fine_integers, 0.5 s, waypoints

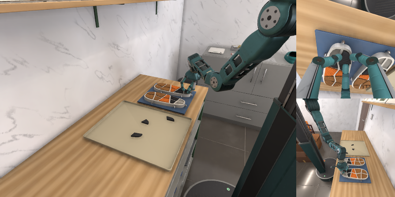R 261 -477 59, 22 -3 -98, 59 80 10, 24, tips 0 -20 152, 18 10 152, -17 10 152. Base. Camera 416 602 622, 9 -85 -51, -99 -11 1
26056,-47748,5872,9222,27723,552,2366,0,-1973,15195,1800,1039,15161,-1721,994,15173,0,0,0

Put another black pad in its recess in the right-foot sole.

25943,-47894,5233,9221,27716,543,1013,0,-1814,15220,1745,865,15191,-1666,1020,15200,-5,1,-5
